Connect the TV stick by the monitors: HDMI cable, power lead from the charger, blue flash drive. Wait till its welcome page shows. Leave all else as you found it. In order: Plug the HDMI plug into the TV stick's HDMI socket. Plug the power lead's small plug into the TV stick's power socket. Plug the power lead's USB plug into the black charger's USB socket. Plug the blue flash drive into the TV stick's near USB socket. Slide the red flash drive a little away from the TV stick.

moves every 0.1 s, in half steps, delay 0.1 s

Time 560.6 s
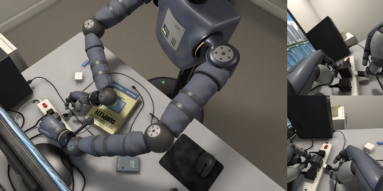C561 R436744360447575460440500580007t515531623i516562624m506543572r490540564l479539558e461695434 L420740345460583540571555457000t511456621i520449625m506457568r490458561l478459555e525677310

R497506499497498502500i499505502
R497506499t499493502r500500502l500500502 Li501501500
R496508498r500500501e506512501
R495508496e509516499
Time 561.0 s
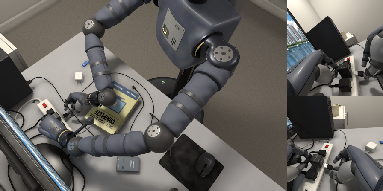C561 R436746360447574458439501579014t515526624i515567626m506543574r490540566l478539560e461696435 L420740345460583540571555457000t511456621i520449626m506457568r490458561l478459555e525677310

R495508496e510516501
R493506497e509514499
R496506498e509514499 Li499502499
R495504496e509514499
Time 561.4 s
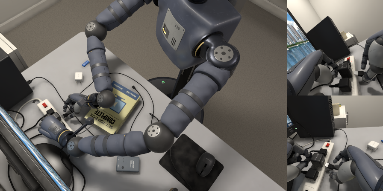C561 R434748359447574459439501579014t515526625i515567626m506543574r490540566l478539560e464700435 L420740345460583540571555457000t511456621i521449626m506457568r490458561l478459555e525677310

R496506498e509514499
R499504498e507512500
R499502498
hold
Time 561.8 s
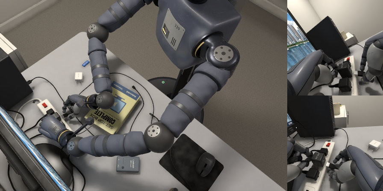C561 R434749358447574459439501579014t515526625i515567626m506543574r490540566l478539560e465702435 L420740345460583540571555457000t511456621i520449625m506457568r490458561l478459555e525677310

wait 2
R500498500t500507500i500494500
Re504508502
Rt500506500i500494500
Rt500506500i501493500
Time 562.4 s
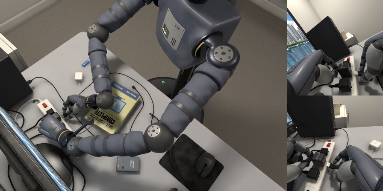C561 R434749358447574458439501579006t515532625i515562626m506543574r490540566l478539560e466703435 L420740345460583540571555457000t511456621i520449625m506457568r490458561l478459555e525678310

Rt500505500i501493500
Rt501504498i501495498
Rt501511496i502489495m500500498r500501498l501500498
Rt502517493i503484493m500500497r500500497
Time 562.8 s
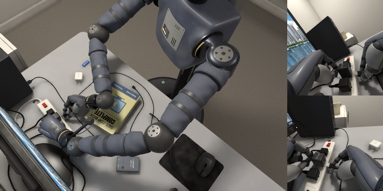C561 R434748358447574458439501579004t515533625i516560626m506543574r490540566l478539560e466703435 L420740345460583540571555457000t511456621i520449625m506457568r490458561l478459555e525677310

Rt502518494i503483494m500500497r500500497l501501497
Rm500500497r500500497
R500496500m500500497r500500497l501500498 Li501501500
R502484503505496497500m500500497r500500497l500500498 Lt501502500i501500500m500500502r500501501l501501501
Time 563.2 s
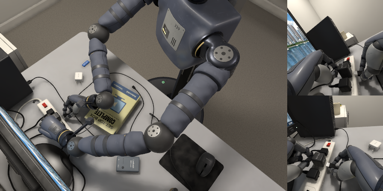C561 R434748358447574458439501579002t515534624i517559626m506544570r490540562l479540556e466703435 L420740345460583540571555457000t511456621i520449626m506457568r490458561l478459555e525677310

R503472508509492492500 L500500500t501506501i500496501m500500504r500500502l500500502
R500474507513488487500m500500497r500500497l500500498 Lt501509501i499492501m500500506r500500502l500500502
R496482505517484482500 L498500501t502507502i498492501r500500502l500500502
R495484503519482481500m500500497r500501497l500501498 Li497494500r500500502l500500502
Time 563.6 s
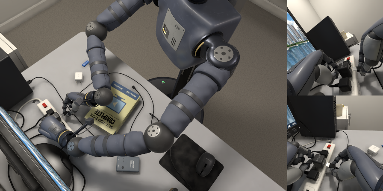C561 R434744359455581461434499575002t515534624i517559626m507544567r490540559l479540554e462700437 L420740345460583540571555457000t512463622i520445626m506457573r490459563l478460557e525678310

R495486503519482481500 Lt502504501i498500499r500501503l501501502
R495488503517484482500t503517494m500501497l500501498 Lt502498499i499507498m500500499r500501501l501501501
R497490502515486486500 Lt503493497i501512496m500500497r500500497l501500498
R497492499511488491500r499501499l500501499 Lt503489497i502513495r500500497
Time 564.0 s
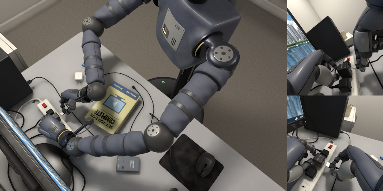C561 R433742360472590468424500566003t515534624i517559626m507544564r490541557l478541552e460696438 L420740345460583540571555457000t513464623i517446625m506457574r490460565l479461559e525678310

R497494499507492493500 Lt503489497i502511496m500500497r500500497l501500497
R499496503504496495500 Lt502496499i500504498m500500497r500500497l501500498
Ri502483493r500502499 Lt502501501i498500500m500500497l500500498
Lt501506503i497494502m500500504r500500505l500500504
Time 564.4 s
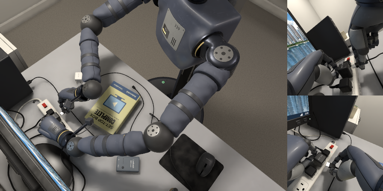C561 R433741360477593471421500561003t516534624i517559626m507545563r490542556l478542551e459694438 L420740345460583540571555457000t514460622i519450624m506456570r490460561l479461556e525678310

Lt502501501i499499500m500500504r500500505l500500504
R499500498 Lt502495499i501505498m500499500r500499501l500500501
R498502497503504498500 Lt501500501i499497501m500500502r500500502l500500501
R496500493510506496500 L501500502
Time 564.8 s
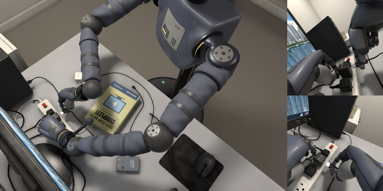C561 R433741360478593472421500562003t516534624i516559625m507545563r490543555l478542551e459694437 L420740345460583540571555457000t514461623i517449624m506456571r490459564l479460558e525678310

R495498492508504495500 L502500503r500500502
R495498492505504497500
hold
Lt502501501
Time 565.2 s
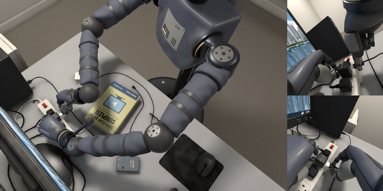C561 R432741359479595477423499564003t516534624i516559625m507545563r490543555l478542551e461693434 L420740345460583539571555457000t514462624i516444626m506457574r490460566l479461559e525678310

hold
L501500502
Lt503501500
R498500501 L498500504
R497500499 L497500507t503502500
hold
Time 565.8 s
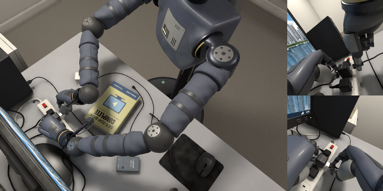C561 R432741359479595477424499564003t516534624i516559625m507545563r490543555l478542551e461693433 L420740345460583540571555457000t514462624i516444626m506457574r490460566l479461559e525678310

R499500498 Lt504501500
R499500498
R499498498
R496498498500502500500
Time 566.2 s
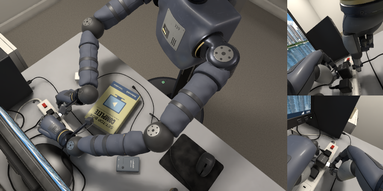C561 R432741358479595478424499565003t516534624i516559625m507545563r490543555l478542551e461693433 L420740346460583539571555457000t514463624i516444626m506457574r490460566l479461559e524678310

R496500498500504500500
Lt505500501
hold
Lt505499501
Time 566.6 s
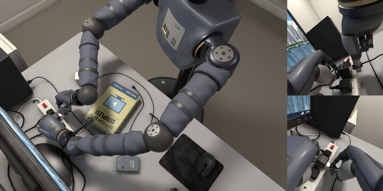C561 R431741358479595478425499566003t515534624i516559625m507545563r490543555l478542551e462693432 L420740346460583539571555457000t514464625i516444626m506457574r490460566l479461559e524678310

Lt505499500
R499498498e497490495
R499498498502502503500e498486489
R499496498503504505500e501484483
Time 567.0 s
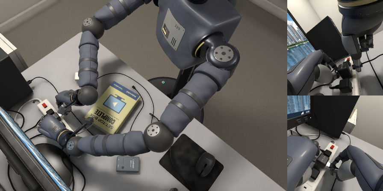C561 R432741358478595479425497566003t515534624i516559625m507545563r490543555l478542551e461691431 L420740345460583539571555457000t514463625i516444626m506457574r490460566l479461559e524678310

R497496499499508498500e499484491 Lt506499500
R497498499493510493500e496488498
R498500497498512497500t505516495
R500498496506512506500e511480472 L501500506
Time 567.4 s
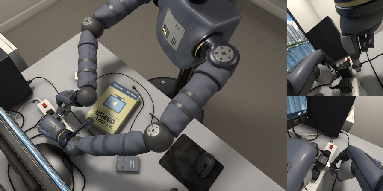C561 R432741358479596479430500571003t515534624i516559625m507545563r490543555l478542551e462689429 L420740345460583539571555457000t515463625i516444626m506457574r490460566l479461559e524678310

R500498496502512503500 Lt506499499
R496498498493512497500 L501500506
R496498498
R495498496500500500500
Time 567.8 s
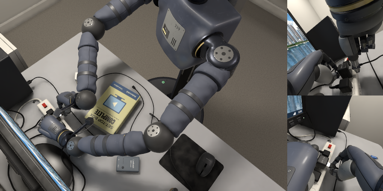C561 R432741357477595480435500576003t515534624i516559625m507545563r490543555l478542551e463687427 L420740346460583539571555457000t515463624i516444626m506457574r490460566l479461559e524678310

hold
hold
R496498498499500503500 L503500508
Lt506500501
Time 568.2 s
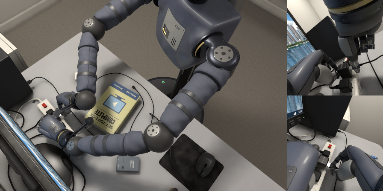C561 R432741357477596481435499576003t514534624i516559625m507545563r490543555l478542551e463687426 L420740345460583539571555457000t514463624i516444626m506457574r490460566l479461559e524678310

Rt506520492i504480492r500500501 Lt507500501
R497498499t507530486i506471485 L501500506
Rt507531485i505468483
R499498498505500504500i504467483 Lt508499500
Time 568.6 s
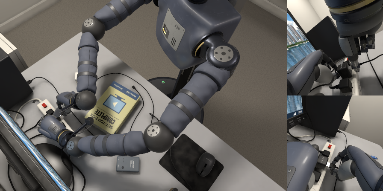C561 R432741357476595481435499576002t515535624i516559625m507545563r490543556l478542551e463687426 L420740345460583539571555457000t514463624i516444626m506457574r490460566l479461559e525678310

R501498497511500510500i506468484r500500499 L501500506t508499500
R501500497510500512500
R501500497509500511500
R499498498507500507500
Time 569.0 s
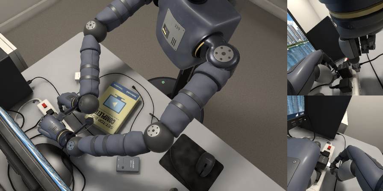C561 R432741357470595488435489575001t515536623i516560626m507545563r490543556l478542551e466687422 L420740345460583539571555457000t515463624i516444626m506457574r490460566l479461559e525678310

hold
hold
R496500500495496496500
R494500501490496492500
